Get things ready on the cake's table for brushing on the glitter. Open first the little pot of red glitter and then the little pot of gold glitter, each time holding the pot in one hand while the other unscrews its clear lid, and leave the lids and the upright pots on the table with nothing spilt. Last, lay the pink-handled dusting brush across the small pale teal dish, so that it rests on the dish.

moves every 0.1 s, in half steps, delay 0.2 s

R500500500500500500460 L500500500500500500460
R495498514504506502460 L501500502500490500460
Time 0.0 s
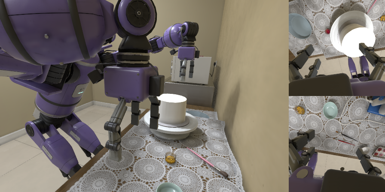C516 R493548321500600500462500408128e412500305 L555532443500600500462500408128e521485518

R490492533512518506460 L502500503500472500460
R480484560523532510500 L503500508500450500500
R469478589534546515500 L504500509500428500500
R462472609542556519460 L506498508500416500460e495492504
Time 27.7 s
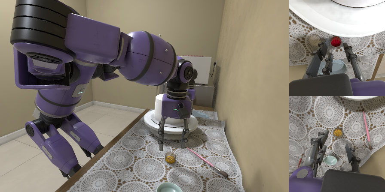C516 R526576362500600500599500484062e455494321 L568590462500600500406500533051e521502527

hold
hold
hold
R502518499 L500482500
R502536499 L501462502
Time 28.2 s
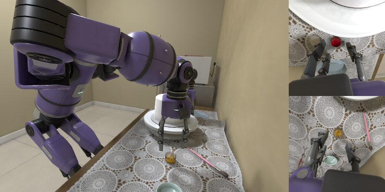C516 R526576362500600500599500484062e455494321 L568590462500600500406500533062e521502527

R502546499 L506442505
R502548499e511512504 L509426508
R500542500e511514504 L511416512
R500532500e506514501 L511420514
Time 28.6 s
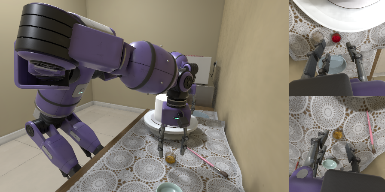C516 R526584361500600500599500484062e457497321 L569580463500600500406500533062e520500528

R499520498 L510438513
R502504499499500498468 L509456508
L504480505
hold
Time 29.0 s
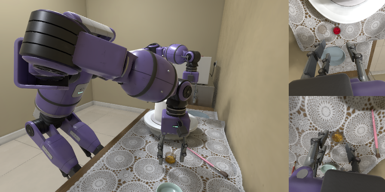C516 R527590361500600500599500484062e458499321 L571564465500600500406500533062e518495530

hold
hold
hold
hold
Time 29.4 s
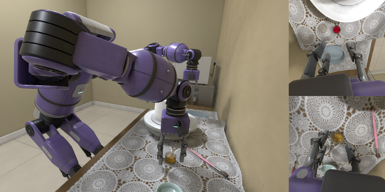C516 R526590361500600500599500484062e458499321 L572562466500600500406500533062e518495530

hold
hold
hold
hold
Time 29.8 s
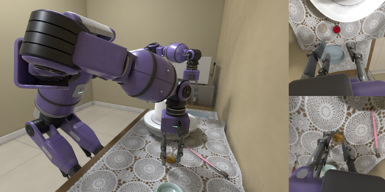C516 R526590361500600500599500484040e458499321 L572562466500600500406500533062e518495530

hold
R500480500 L505480506
R498456501500498500500 L511456514
R498430501 L513426523
R498416504501498502500 L505406526495500504500
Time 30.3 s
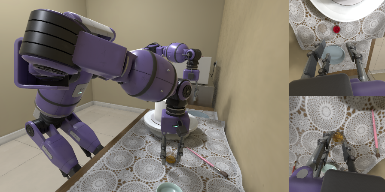C516 R527588361500600500599500484039e458498321 L572561466500600501406500533062e517494530

R496410508501496502500 L458412511483504518500
R494412512 L405430494474508532500
R490412520498494501500e489456508 L376454479469512539500
R485414527500492503500 L364470470467512540500e464500542
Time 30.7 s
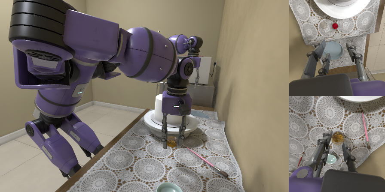C516 R526570362500600500599500486039e454492321 L570542470494600494406497534062e514491533

R480416533501488502500 L361474465464510542500e461498542
R479420539500484500500 L363470461460510543500
R476424544500484500500 L363466459457512546500
R473428551501484502500 L366460459455512547500
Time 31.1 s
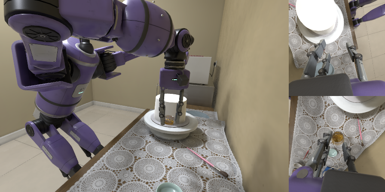C516 R523551368500600500600500492039e452483322 L541534464465590472413480545062e506490543

R473430551501486502500 L369452457452510549500
R472432552500486500500 L373446456446510551500
R472432552500484500500 L382440457440508556500
R472430552500484503500e502460526 L393436461435504560500
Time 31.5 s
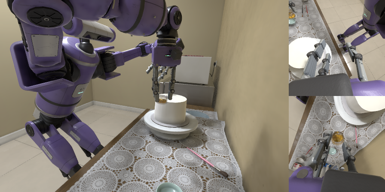C516 R517534378500600500600500504039e451476325 L511525455436559450426471561062e498492551

R472430552500484503500 L412436467434502558500
R472430552500486500500 L434438472434498558500
R472432552500486500500 L454446480434496558500
R472432552501484502500 L470456487435494560500
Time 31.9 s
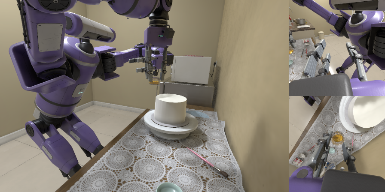C516 R510518390500600500599500517039e452468331 L487511446421501439441478577062e494494555

R472432552501484502500 L488470494438490560500e572538445
R472432552500484500500e513474533 L500484497438488560500
R470434553500484500500e519480535 L507498500439486559500
R470438556501484502500e516478538 L513514500443484561500
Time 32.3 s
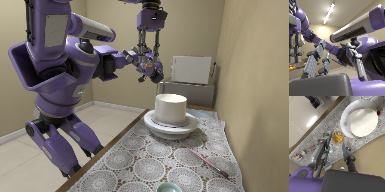C516 R503503402500600500596500528039e453460337 L480501443437439452444493582062e505501547

R466444564501484502500 L513528500449484559500
R462452569500484500500 L507534500456486551500e542642393
R457466573500484500500 L504530499467490540500e511630426
R457482576500484500500e528492544 L504522499478494527500e493598458
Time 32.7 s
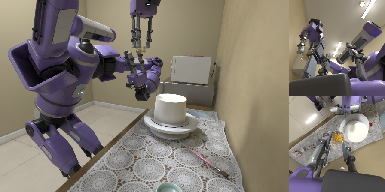C516 R496489415499600500592501540039e456455346 L483503443478404483435501576062e524524524

R458502577500484500500e534500542 L503512500490496513500e491550482
R463518571501486502500
R474530548501492502500
R486538521503496500500
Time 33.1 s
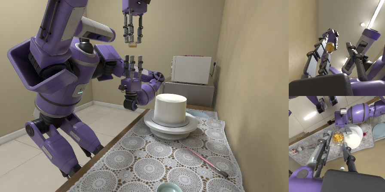C516 R487484432500600499586500551039e461451357 L484508443501400501430500571062e525545512

R497526502
R502508499
hold
hold
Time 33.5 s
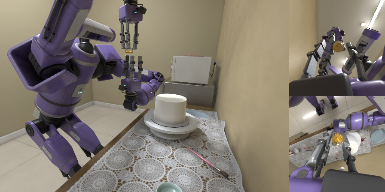C516 R483491438500600500583500555039e463451359 L483508443500400500430500571062e525545512

hold
R502502499
R500510500 L500500500e497508502
R500520500 L500500503e493512508
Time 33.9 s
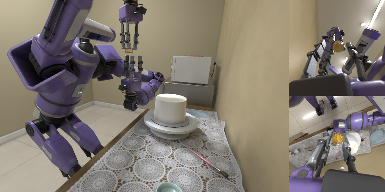C516 R483491438500600500584500555039e463451359 L483508443500400500430500572062e525545512

R500524500
R502522499 L500500500500500500468
R500514497
hold
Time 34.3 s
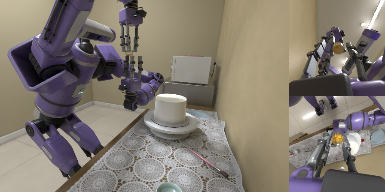C516 R483494438500600500584500555039e464453359 L483508444500400500430500572062e524547514

R498500501
hold
hold
L502500499500500500500
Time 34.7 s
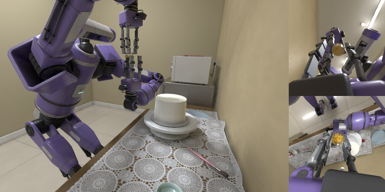C516 R483496438500600500584500555039e464454358 L483508443500400500430500572055e524547513

hold
R498500501500498500500 L500500500500502500500
R500500503500484500500 L502500499500506500500
R502500503500464500500 L502500499500512500500e495508504
